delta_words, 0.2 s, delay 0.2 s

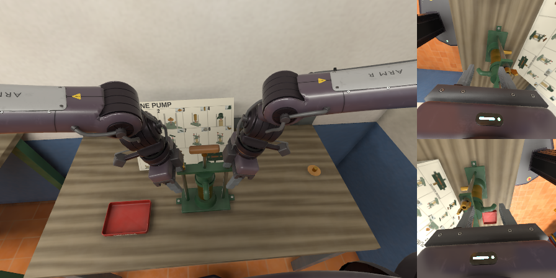R 59 500 287, -26 97 -2, 8 0 -100, 57. L -84 503 276, 25 97 2, -8 0 100, 56. Base. Head -10 50. Camera 781, 0 77 64, 100 0 0

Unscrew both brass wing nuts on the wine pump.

R right 25 down 4 away 29 tipaway 0 close 1 L right 25 up 3 away 28 tipaway 0 close 1 B500500500
